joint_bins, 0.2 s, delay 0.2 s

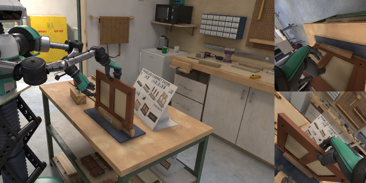R joints 83 1 -74 63 72 -58 5, 552 177 280, 5 7 -100, 56 82 9, 12, tips 20 43 120, 22 72 125, 3 68 124, -10 40 66, -21 39 60. L joints 79 44 -90 127 34 -91 -7, 445 140 221, 52 69 -50, -44 72 54, 34, tips 15 -22 125, 24 -71 126, 6 -71 126, -10 -40 66, -21 -39 59. Torso joints 378. Base. Camera 829 -1026 700, -10 93 -37, 99 13 6

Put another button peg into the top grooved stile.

128 128 128 128 128 128 128 0 128 128 128 128 128 128 128 128 128 128 128 128 128 128 128 132 158 145 135 173 128 107 90 128 128 128 128 128 128 128 128 128 128 128 128 128 128 128 128 128 128 128
